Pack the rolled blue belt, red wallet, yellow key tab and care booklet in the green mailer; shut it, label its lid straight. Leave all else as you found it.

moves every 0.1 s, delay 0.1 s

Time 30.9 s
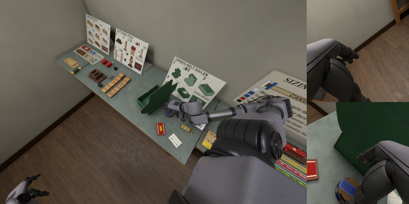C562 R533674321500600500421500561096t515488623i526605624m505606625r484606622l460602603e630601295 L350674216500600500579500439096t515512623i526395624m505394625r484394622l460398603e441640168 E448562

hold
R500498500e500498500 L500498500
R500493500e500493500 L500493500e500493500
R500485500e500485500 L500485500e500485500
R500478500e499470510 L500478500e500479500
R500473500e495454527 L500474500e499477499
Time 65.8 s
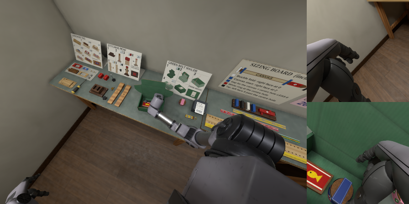C562 R503700360493600502521500598068t515489623i525601626m505544581r489540574l474535575e558651275 L349671216500600500580500439096t515512623i526395624m505394625r484394622l460398603e441637168 E448562

Rm500500497r500500495l500500493
Rl500500496
Rl500500497
hold
R501500500500499500500t500506502i500501500
R505500499500492500500t500510502i500497500
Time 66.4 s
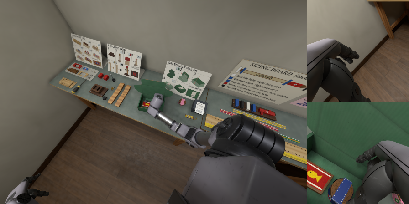C562 R503700360493600502521500598069t515488623i525601626m505544575r489540566l473537560e558651275 L349671216500600500580500439096t515512623i526395624m505394625r484394622l460398603e441637168 E448562

R510500497500484500500t500512501i499494500
R517501495500477500500t500512499i499491499
R520501494500472501500t500509495i499491497
R521501494500469501500t500509491i499490493
R522501494500468500500t500509488i499490489
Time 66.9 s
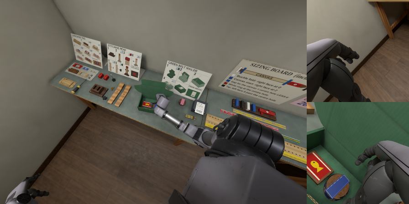C562 R510700358493600499485500599045t515506622i524589624m505544575r489540566l473537560e578648276 L349671216500600500580500439096t515512623i526395624m505394625r484394622l460398603e441636168 E448562

R521501493500468500500t500510488i499491487
R521500493499468501500t500504493i500497493
R521500493499467501500t500504496i500496495
R521500494499468501500t500501500i500498500m500500499
R522501494499468500500t501507499i500492498m500500497r500500498l500500498
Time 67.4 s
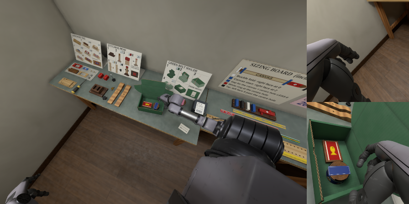C562 R521700354495600496433500574029t515516609i524577610m505544575r489540566l473537560e602634287 L349671216500600500580500439096t515512623i526395624m505394625r484394622l460398603e441636168 E448562

R522501494500469500500t500501499i500499499m500500499r500501500l500500499
R521500494500468501500t500499499m500500501
R521500493499467501500r500500501l500500501
R522501494499467500500
R523501494499468499500
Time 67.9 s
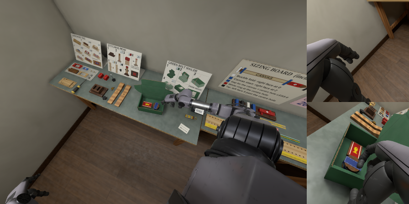C562 R532701351498600494403500526027t515517608i524575609m505544574r489540566l473537559e613616303 L349671216500600500580500439096t515512623i526395624m505394625r484394622l460398603e441637168 E448562

R525501493499469500500
R527500494499468500500
R529501494499468500500
R532501494499468500500
R538502494498468500500
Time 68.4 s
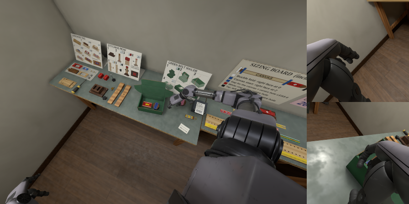C562 R545702348502600494403500475027t515517608i524576609m505544574r489540566l473538559e613608311 L349671216500600500580500439096t515512623i526395624m505394625r484394622l460398603e441637168 E448562

R543502495499467499500
R548502495499467499500
R553503494499468499500
R556504494499468499500
R554504495499469499500
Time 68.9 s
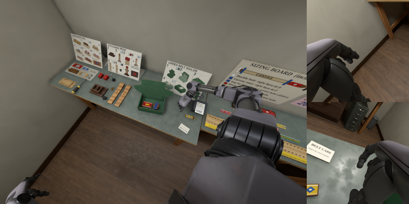C562 R567703345504600496432500427027t515517608i524576609m505544574r489540566l473538559e613605314 L349671216500600500580500439096t515512623i526395624m505394625r484394622l460398603e441637168 E448562

R545502496499474499500
R534501497499481499500
R520501498500489499500
hold
R501500500500499499500
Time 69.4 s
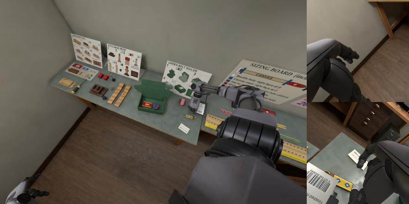C562 R587704343506600497466500406027t515517608i524576609m505544574r489540566l473538559e614604314 L349671216500600500580500439096t515512623i526395624m505394625r484394622l460398603e441637168 E448562

hold
R500500500
R499502499
R497510496499499497500
R494520491498498495500
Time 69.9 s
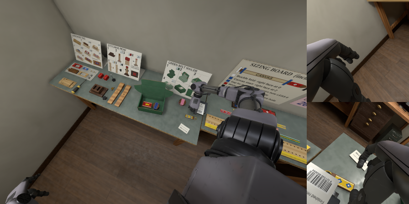C562 R587704343507600498467500406027t515517608i524576609m505544574r489540566l473538559e614604313 L349671216500600500580500439096t515512623i526395624m505394625r484394622l460398603e441637168 E448562

R490532486498497492500
R489538484498497491500
R490539488498497493500
R494536493499498496500
R497532498500499498500
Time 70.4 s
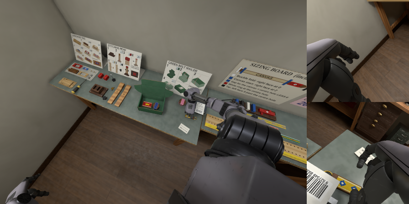C562 R584722337519598494471499404027t515517608i524576609m505544574r489540566l473538559e597629303 L349671215500600500580500440096t515512623i526395624m505394625r484394622l460398603e441637168 E448562

R499528499
R499522499
R500517500
hold
R500503501
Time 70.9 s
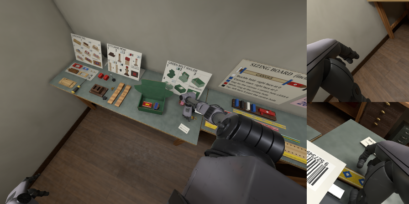C562 R583733336520598494471500404027t515517608i524576609m505544574r489540566l473538559e585635304 L349671216500600500580500440096t515512623i526395624m505394625r484394622l460398603e441637168 E448562

Rt500500501
hold
Rt500503501i500499500
Rt500506500i500495500
Rt500509500i499492500
Rt500510500i499490500
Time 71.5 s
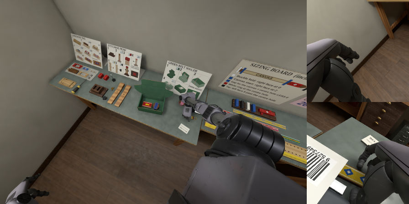C562 R583733337520598495472501404024t516520608i523574609m505544574r489540566l473538559e584635304 L349671216500600500580500439096t515512623i526395624m505394625r484394622l460398603e441637168 E448562

Rt500500501i500499500m500500499r500500499
Rt500502500i500498499m500500497r500500497l500500498
R500500499t500504498i500496497
R500495499m500500497r500500497l500500497
R500487500t500505499i499495499m500500497r500500497
